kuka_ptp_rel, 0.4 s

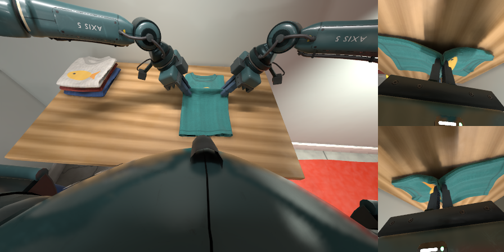R joints 106 40 -114 100 -64 50 -44, 485 -85 834, 7 48 -88, -100 -2 -9, 7. L joints 108 34 -116 101 -66 45 -35, 476 43 834, 9 -47 -88, 100 1 9, 7. Torso joints 256. Base. Head 5 56. Camera 100 6 1172, 56 5 -83, 9 -100 0

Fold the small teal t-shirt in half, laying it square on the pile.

R: PTP_REL {A1 4.31, A2 -0.18, A3 0.38, A4 -0.73, A5 -1.42, A6 -0.89, A7 -0.34}
R: GRIP(5.8)
L: PTP_REL {A1 3.61, A2 0.04, A3 1.38, A4 -0.97, A5 -2.41, A6 0.31, A7 0.21}
L: GRIP(5.6)
